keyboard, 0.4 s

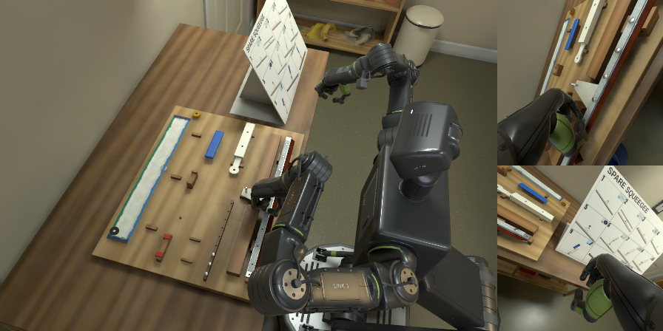R 290 856 923, 0 100 -1, -89 0 46, 7, tips 17 31 106, 18 63 108, 6 43 74, -10 40 66, -22 39 60. L 78 901 532, -9 93 -36, 82 -13 -55, 0, tips 17 -35 106, 19 -54 108, 6 -44 66, -10 -42 59, -21 -40 54. Base. Camera 945, 3 79 61, 100 -4 0

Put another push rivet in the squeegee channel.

L> f2
